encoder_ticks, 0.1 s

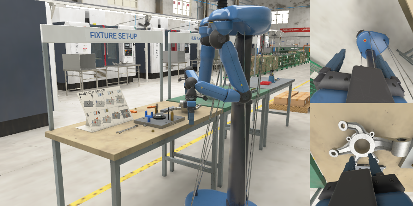R joints 72 4 113 0 -114 131, 195 -573 1000, 2 -5 -100, 39 92 -4, 42. L joints 4 -31 141 0 -110 -4, 235 226 991, 0 0 -100, 0 -100 0, 94. Torso joints 806. Base. Camera 373 1862 1432, 5 -98 -20, -100 -5 -1
2870,2098,3330,2049,749,3537,42,2091,1693,3654,2047,797,2005,94,806,0,0,2048

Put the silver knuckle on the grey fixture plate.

2867,2089,3284,2046,792,3533,35,2092,1694,3654,2047,796,2005,94,806,0,0,2048
